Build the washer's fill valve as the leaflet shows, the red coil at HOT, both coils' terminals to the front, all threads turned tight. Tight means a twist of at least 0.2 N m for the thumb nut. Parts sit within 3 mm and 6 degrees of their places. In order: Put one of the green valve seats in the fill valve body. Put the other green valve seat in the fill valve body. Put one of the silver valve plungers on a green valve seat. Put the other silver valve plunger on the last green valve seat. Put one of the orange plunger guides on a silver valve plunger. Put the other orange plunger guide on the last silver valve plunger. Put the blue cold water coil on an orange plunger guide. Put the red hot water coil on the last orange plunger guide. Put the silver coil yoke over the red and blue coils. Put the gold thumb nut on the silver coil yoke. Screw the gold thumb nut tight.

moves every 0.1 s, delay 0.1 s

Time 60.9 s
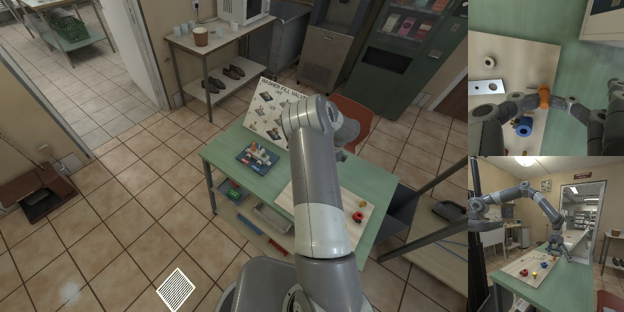C551 R604702394501600502557498582011t500479658i530608670m500514660r470608670e541577341

R500492500i500494503r500492504
hold
R500499500
Ri500496502r500495502
Ri500496502
R500499500
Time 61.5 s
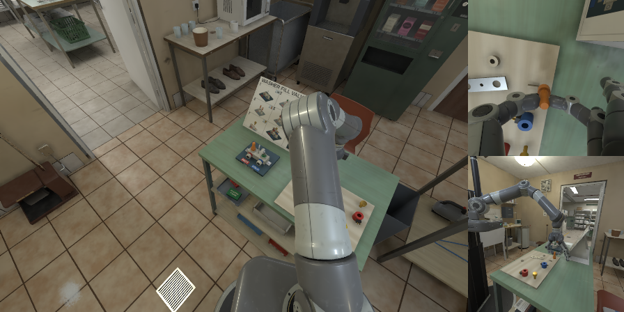C551 R604699394501600502557498582011t500479658i530599675m500514660r470597675e541575340

R499495500e495499500
R496489499i500498501
R487483498
R478478498
R466478500
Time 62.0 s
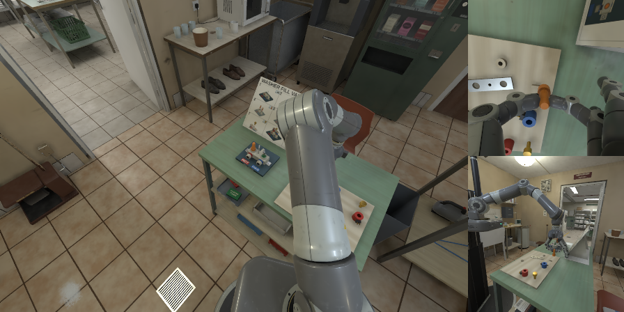C551 R600694394501600502557498582011t500479658i530596676m500514660r470595676e538572338

R457481502
R452484504
R451487506e466493487
R451489510500500500500
R452491513
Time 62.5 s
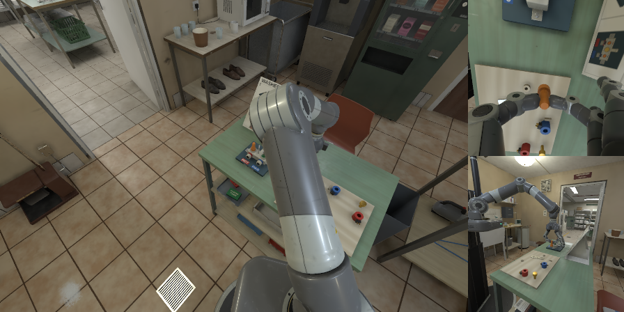C551 R576684396501600502557497582011t500479658i530596676m500514660r470595676e522564331

R452491516500501500500
R454492518
R455494522500500500500e478511497
R457496525
R462498527500500500500
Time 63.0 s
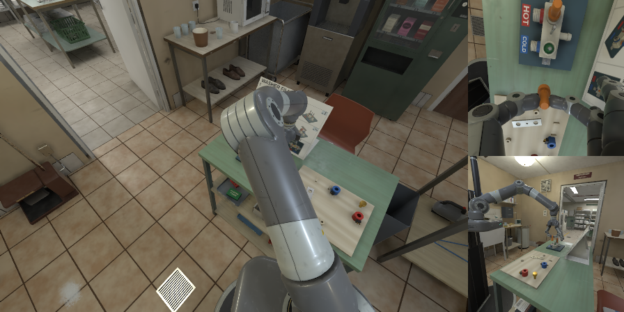C551 R550680406502600502558497582011t500479658i530596676m500514660r470595676e508566326

R470502527
R480508522
R489513516
R495513508
R499510502
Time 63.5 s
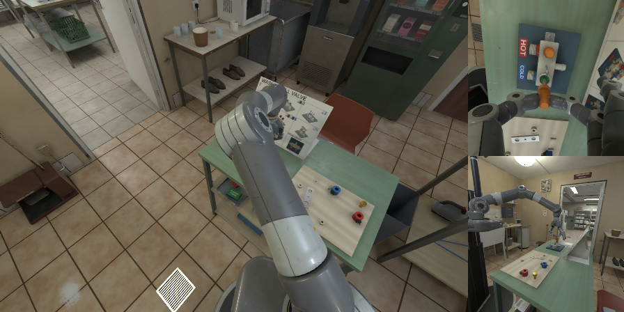C551 R538684417502600502558497582011t500479658i530596676m500514660r470595676e505575330

R500505500
R501501499501500500500
hold
R500500500
hold
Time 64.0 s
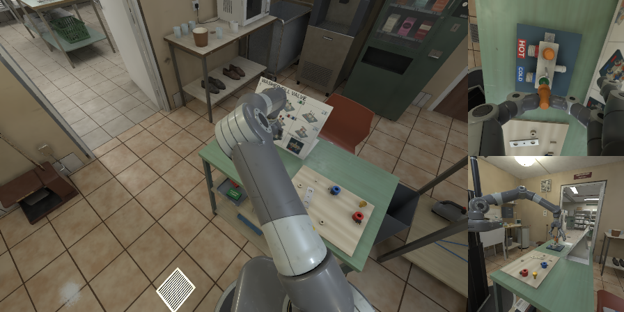C551 R538686418502600503558496582011t500479658i530596676m500514660r470595676e505576331

hold
R501501500501500500500
R501504500
R500505500
R500507500
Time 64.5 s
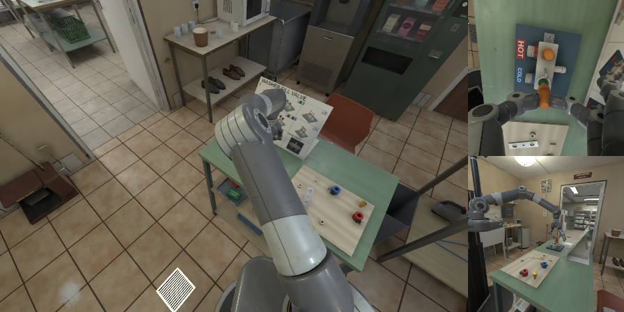C551 R538687418502600504558496582011t500479658i530596676m500514660r470595676e505577331

R500508500
R500510499
R500511500
R500511500
R500510500i500499500m500492496
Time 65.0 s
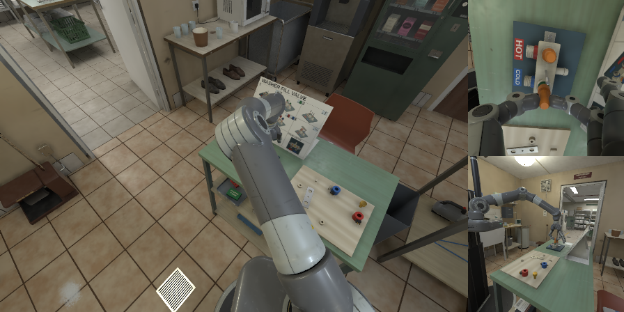C551 R538692418502600504558496582011t500479658i530596676m500514660r470595676e505579332

R501509499
R501509499e497508502
R500505500e497505501
R499501500
hold
